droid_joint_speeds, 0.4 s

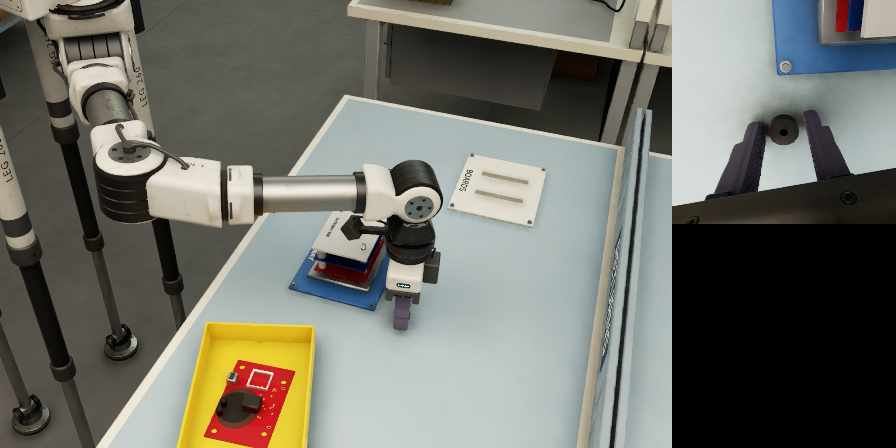R joints 39 90 -93 81 -89 87 -164, 830 17 15, -1 0 -100, -44 90 0, 35. Torso joints 637. Base. Camera 1214 -689 837, -45 63 -63, 81 59 1

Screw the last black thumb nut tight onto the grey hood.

[0.00, 0.00, 0.00, 0.00, 0.00, 0.00, 0.00, 1.00, 0.000, 0.000, 0.000, 0.000]
